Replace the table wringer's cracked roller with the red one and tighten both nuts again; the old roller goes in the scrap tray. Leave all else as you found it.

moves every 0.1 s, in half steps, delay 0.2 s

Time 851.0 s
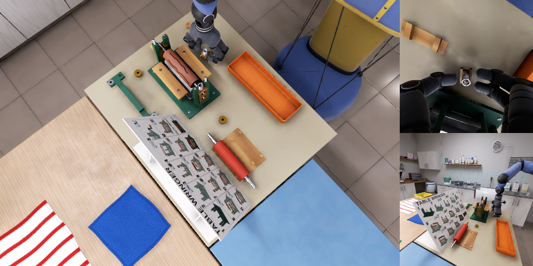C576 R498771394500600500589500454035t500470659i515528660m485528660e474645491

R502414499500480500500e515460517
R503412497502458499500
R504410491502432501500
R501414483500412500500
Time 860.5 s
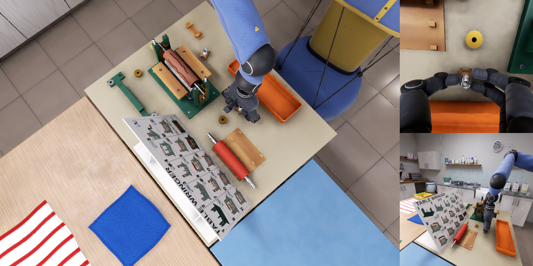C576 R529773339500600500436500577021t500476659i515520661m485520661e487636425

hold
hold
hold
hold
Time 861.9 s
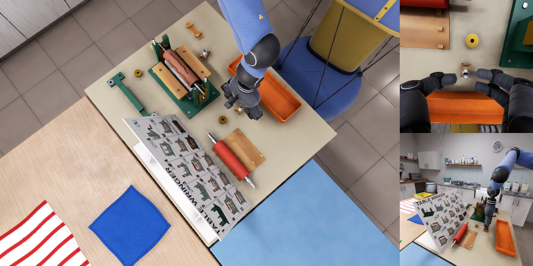C576 R529763339500600500436500577035t500470659i515528660m485528661e488631428

hold
hold
Rt500497504i500504505m500504504
Rt500483514i500520515m500520514
Rt500460519i500542519m500542518
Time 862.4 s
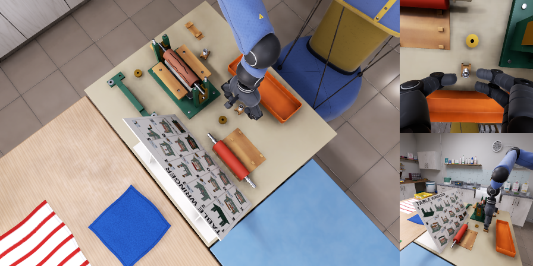C576 R529763339500600500436500577036t500470659i515528660m485528661e488630428

Rt500449513i500552512m500553512
Rt500463504i500536504m500536504
Rt500477497i500518499m500517499
Ri500508498m500508498
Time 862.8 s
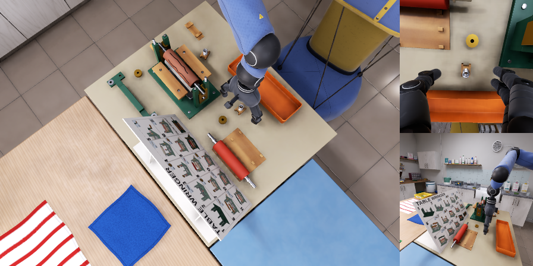C576 R529763339500600500436500577132t500423680i515577680m485578680e488630428

hold
R502496501t500501500i500501499m500500499
R502486501500506500500t500512500i500491500m500490500
R502472501500514500500t500513500i500488500m500488500
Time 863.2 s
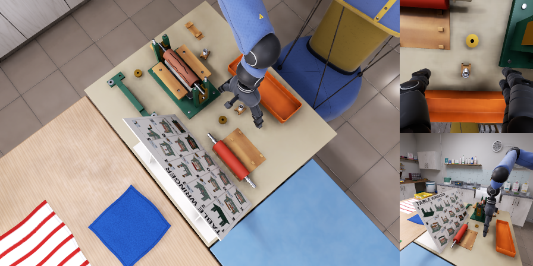C576 R529763339500600500436500577152t500409676i515589678m485590678e488630428

R502446499500530500500t500511500i500489500m500489500e506476513
R504418499500546500500t500507499i500490499m500489499
R502388499501556502500t500506500i500489500m500489500
R495368505502558501500t500505500i500489500m500489500
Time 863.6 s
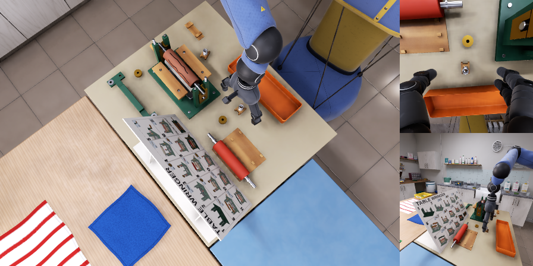C576 R529755339500600500449500586130t500423677i515576679m485575678e488627430

R475364513502560499500t500506500i500488500m500488500e510446551
R451372526502560499500t500507500i500489500m500488500e506452565
R424396540502560499500t500508500i500489500m500488500e494470576
R401426553502560499500t500509500i500488500m500488500e485488581
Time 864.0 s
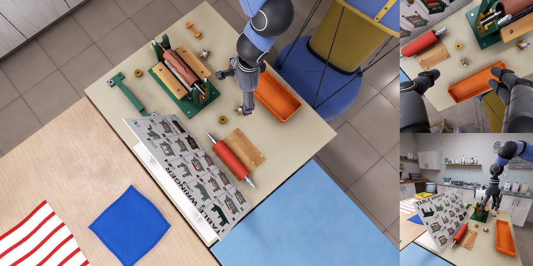C576 R525729341500600499490501600108t500431677i515561678m485560678e491617439

R384458560502560501500t500509500i500488500m500488500e496478580
R379484563502560501500t500509500i500488500m500488500e510462574
R381506565502560501500t500509500i500489500m500495500e500486566
R383524564501560502500t500509500i500495500m500495500e480522562
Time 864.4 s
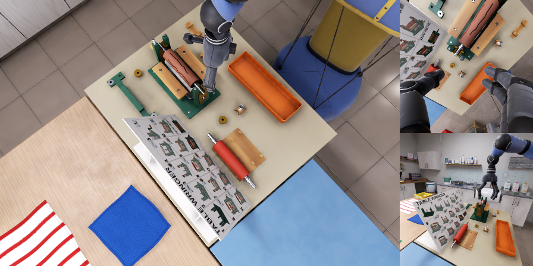C576 R503716352501600500534500594083t500441677i515547678m485546678e489611457

R404550552501554502500t500511500i500496500m500496500
R433570535501548502500t500512500
R468566517501532504500t500502500i500496500
R491546507501516504500t500501500i500499500
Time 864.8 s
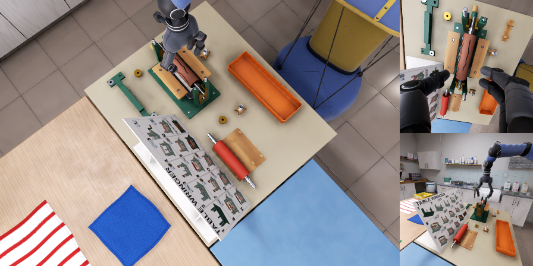C576 R481723364501600500569499572064t500453677i515540678m485540678e487612470

R504522501t500502500i500499500m500498500
Rt500508499i500496499m500495499
Rt500504500i500501500m500501500
Rt500501500m500502500
